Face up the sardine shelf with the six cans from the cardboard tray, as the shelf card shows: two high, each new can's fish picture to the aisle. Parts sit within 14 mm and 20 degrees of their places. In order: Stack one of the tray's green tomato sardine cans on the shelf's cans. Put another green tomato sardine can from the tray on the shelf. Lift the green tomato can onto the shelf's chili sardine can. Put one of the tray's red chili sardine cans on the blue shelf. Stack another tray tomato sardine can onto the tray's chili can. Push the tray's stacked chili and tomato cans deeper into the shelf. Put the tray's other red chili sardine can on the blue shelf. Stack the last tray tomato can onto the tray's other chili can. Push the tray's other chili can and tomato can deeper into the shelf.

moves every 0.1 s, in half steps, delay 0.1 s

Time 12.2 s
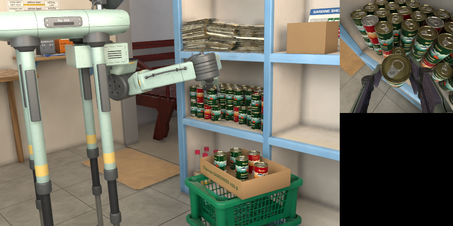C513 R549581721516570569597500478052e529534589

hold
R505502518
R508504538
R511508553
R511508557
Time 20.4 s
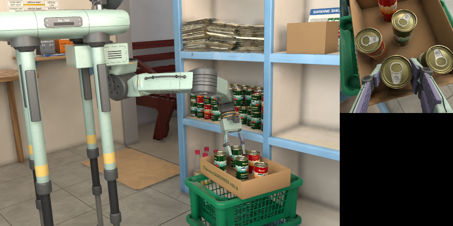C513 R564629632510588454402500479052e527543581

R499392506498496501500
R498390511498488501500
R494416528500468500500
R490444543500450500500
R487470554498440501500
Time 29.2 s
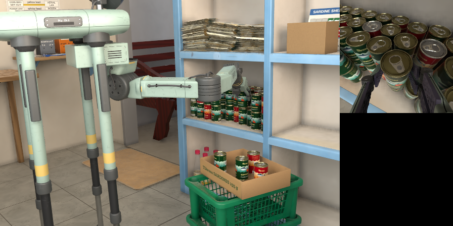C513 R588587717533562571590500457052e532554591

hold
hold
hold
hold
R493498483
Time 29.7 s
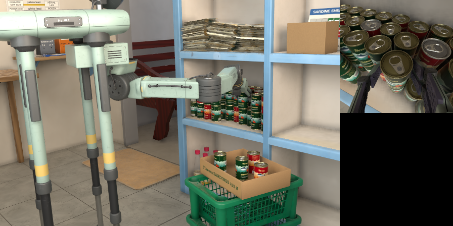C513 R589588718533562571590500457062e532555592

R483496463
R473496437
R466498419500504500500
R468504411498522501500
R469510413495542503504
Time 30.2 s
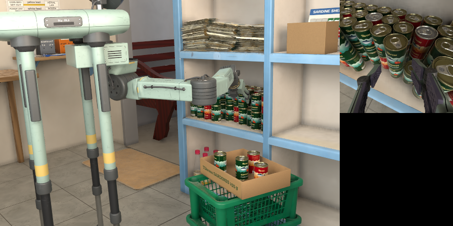C513 R581588701538562569587500451062e524554575

R474514417493554504500
R481516427494560506506
R484516429494564506500
R487516432494564506500
R489516433496566508500
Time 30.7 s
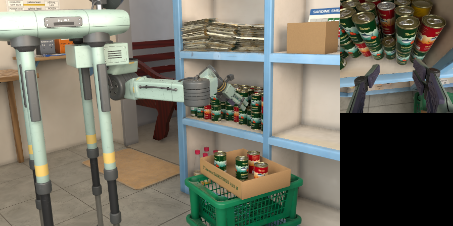C513 R575592681564567537550500413068e520553569

R492518436496566508503
R492520436497566507500e523494535
R494522439498564508500e523496535
R498522439498564508500
R500524442498564508500
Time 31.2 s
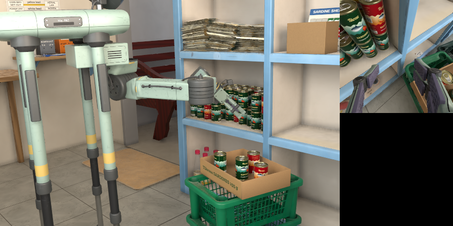C513 R573596666570572501500501400071e524553575

R502526444500566507500
R504526445501568509503
R508526447503566508500
R510528450503564508500
R513530451503566508500
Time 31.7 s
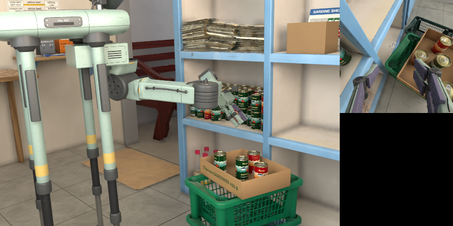C513 R574603651553577464444501417071e528559583

R516532456503564505500
R518532455505564504500
R518530455507564503500
R515528454507562503500
R516530451507564503500
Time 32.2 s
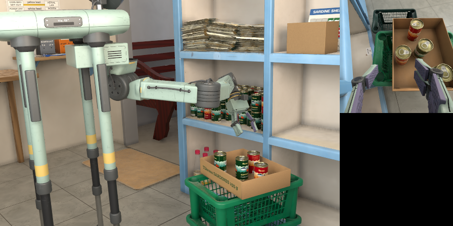C513 R578611639522581445407500463074e531559588

R512530449508564502500
R509526448507562500500
R508522450506556498500
R505520453506550498500
R503516465506538498500
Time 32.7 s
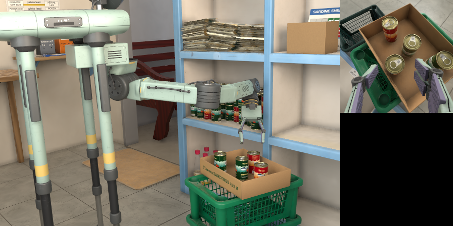C513 R581619624488585448403500523074e530561587

R504508476503524498500
R501504487502510499500
R499502496500502500500
Re509384518
Re511324536
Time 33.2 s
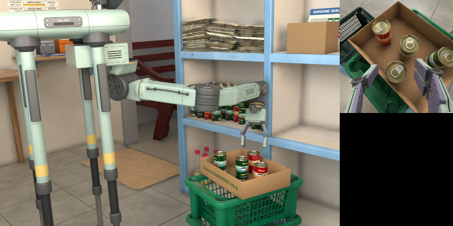C513 R581621621483586452406500534074e529562586

hold
hold
hold
hold
hold
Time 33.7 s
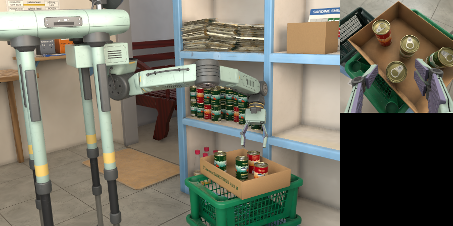C513 R581620621483586451406500534075e531540590

R500512500
R500526500
R500538500
R500538500500502500500
R500532500
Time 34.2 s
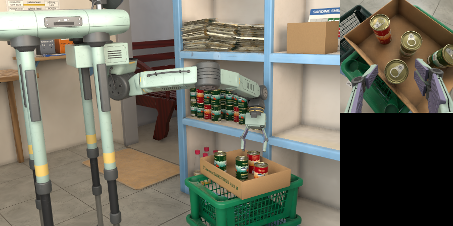C513 R581626621483586451406500534074e531543590

R501524502500500500469
hold
R500504500
hold
hold
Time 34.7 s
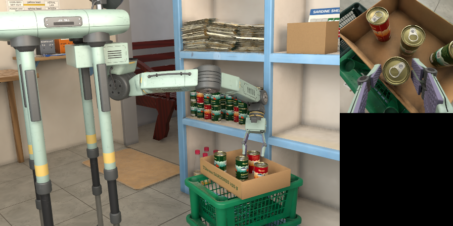C513 R581630621482586451406500534053e532546591

hold
hold
hold
R500496500
R500480500
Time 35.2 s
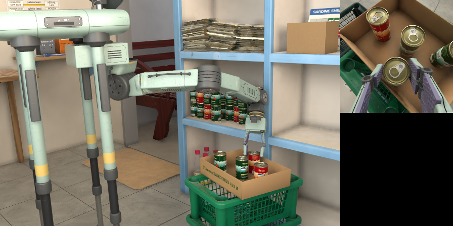C513 R581630621482586451406500534052e532546591

R500456500
R500426500
R499400503500498500500e488424503
R497386507500492500500e483410507
R491388515500482500500e479422502
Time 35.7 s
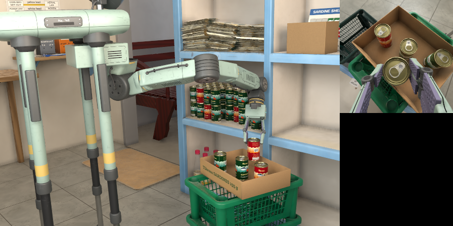C513 R581612621484586451405500533052e530536590

R479418530498464501500
R469452544498444501500e485466491
R465482552498434501500e488482489
R466492551501434502500
R467496552501436502500
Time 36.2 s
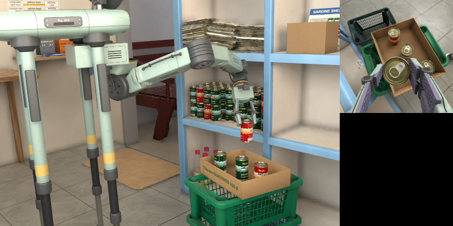C513 R575597631506585448401501489052e525522589

R466498554500434500500
R466498551500434500500e492500484
R465498552501434502500e497524473
R465498552501434502500e500532474
R467498548500434500500e495516477
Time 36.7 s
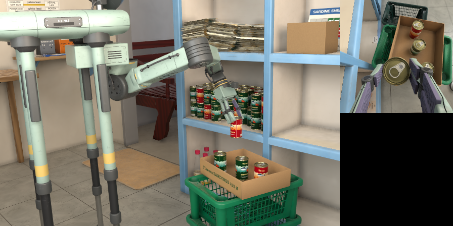C513 R566597646535586462426500433052e523521585

R467498548500434500500
R467498548500434500500e492520474
R466498551501434502500e496540472
R468498550501434502500e492534469
R469496551500432500500
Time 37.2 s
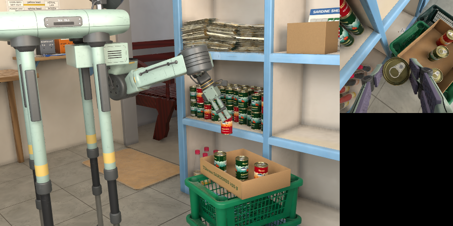C513 R557596659550586489478500402052e521527578

R468496550500432500500
R470498549500434500500
R470498549500434500500
R469498551500434500500
R472498552501434502500
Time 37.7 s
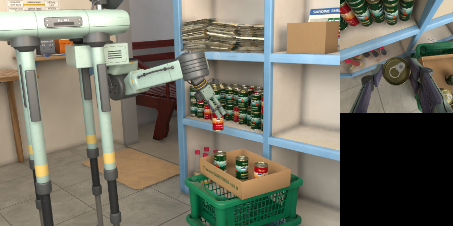C513 R549596673548586520539499408052e518531571

R475498557501432502500
R482498560500434500500
R488500570500434500500
R495502580500434500500
R503504589500434500500
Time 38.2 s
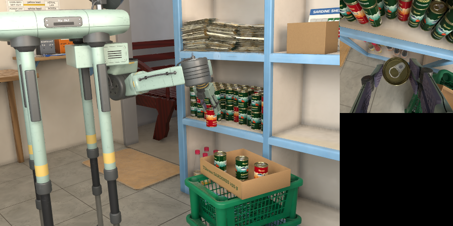C513 R544596690526586544586500448052e520536572

R511504593502438499500
R517504592502446499500
R520506585502454499500
R518504567502466499500
R515502548500478500500
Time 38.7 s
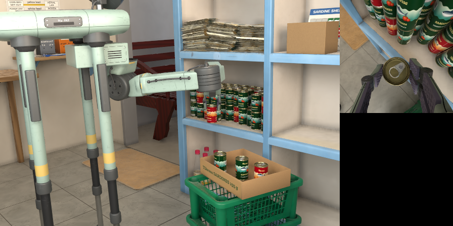C513 R549598715500586552600501498052e533546594

R509500525499488498500
hold
hold
hold
hold
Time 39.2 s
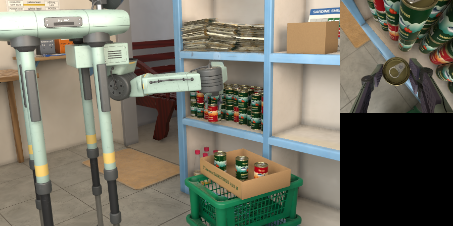C513 R550598718498586551600500504052e534547598

hold
R510504508
R519512518
R526518526
R528518527
R522518519
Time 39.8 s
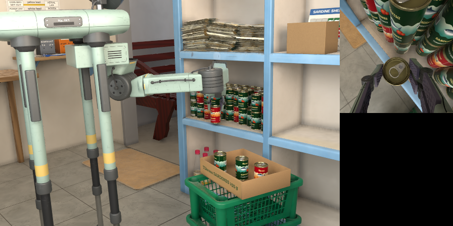C513 R554601722498586551600500504052e536549602

R513518513502500499510
R506512506
R501504502
hold
hold
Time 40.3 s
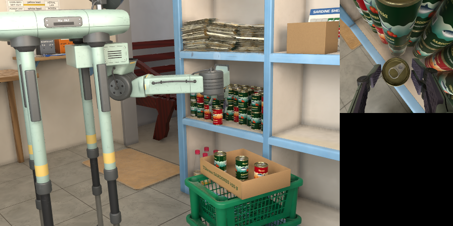C513 R557604725498586552600500504062e536551605

hold
R501490483
R502478463
R503464436500502500500
R503464417500506500500
R508478399498522501500
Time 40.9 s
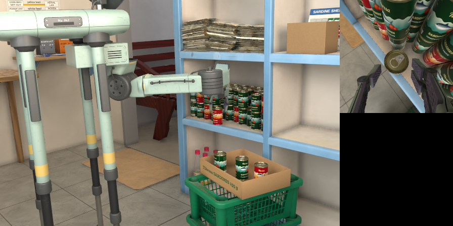C513 R557600717499586552600500503062e535549598

R508496392497538502503
R508512392497550502500
R509520394497556502503
R510526391497558502500
R510524395496558501500
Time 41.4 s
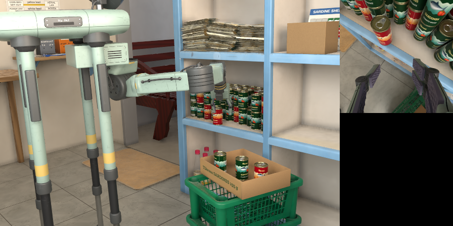C513 R559600686518587546593500462067e519541569

R510524395497558502500
R510524395497558502503
R509524394497558502500
R510524395497558502500
R511524397498558504500
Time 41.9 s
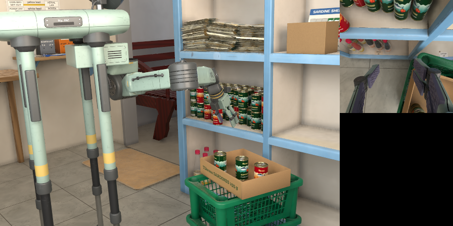C513 R561606658538588529560500420070e504538555

R510524395498560504503
R510522395498560504500
R512524394498560504500
R512528394498558504500
R511528397499556503500
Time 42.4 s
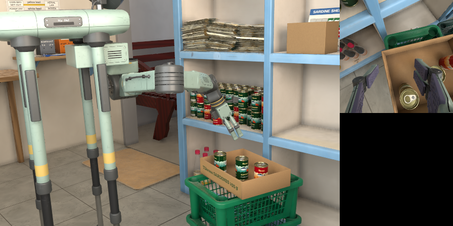C513 R563612632544589507515500401073e495539549

R510528402499554503500
R510526417499546503500
R508524435499536503500
R506516458498524501500
R503508479498512501500
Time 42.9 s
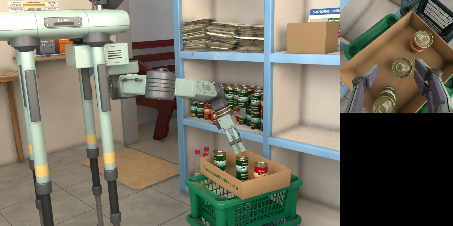C513 R565619608541591488471501404073e489543544

R501502494500504500500
hold
hold
R500518500
R500538500
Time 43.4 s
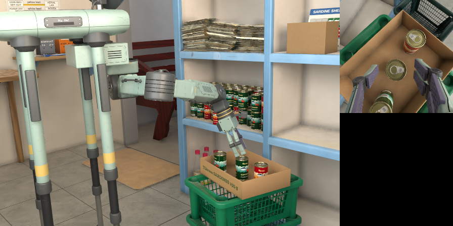C513 R565620606540591486465500406073e488543544

R501554502
R499560503
R498550501
R499534498500500500470
R500516500
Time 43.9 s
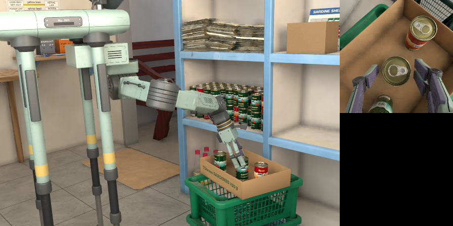C513 R565633606540591485465500406073e490551545

R500504500
hold
hold
hold
hold
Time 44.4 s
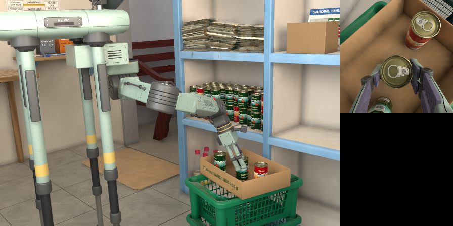C513 R565635606540591486465500406053e490552545

hold
R500498500
R500482500
R500458500
R500430500
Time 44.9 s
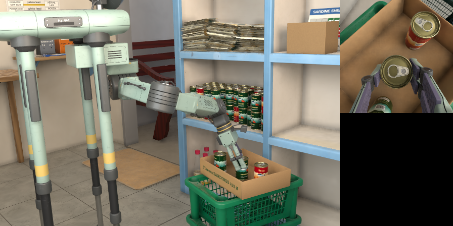C513 R565632606540591486465500406052e490550544

R500408500
R499394506500498500500
R495394518500494500500
R488408544500486500500
R481428570500478500500
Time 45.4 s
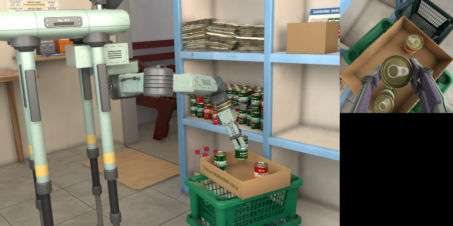C513 R565610607540591487467500406052e487538544

R477450592499472498500
R474466603500468500500
R471474610500466500500
R470474611500464500500
R471474610500466500500
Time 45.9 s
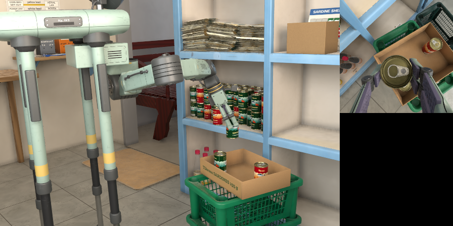C513 R559597632542591497493500400052e497531552

R471476612501464502500
R469476613500464500500
R471474612502464499500
R472474614502466499500
R474476613501466502500
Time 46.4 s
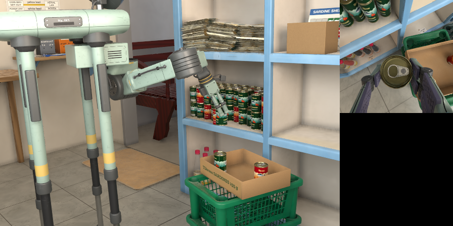C513 R551590662541591510525499403052e512527566

R476478614501466502500
R480478616502468499500
R485482615502468499500
R489486618502470499500
R494490604502476499500
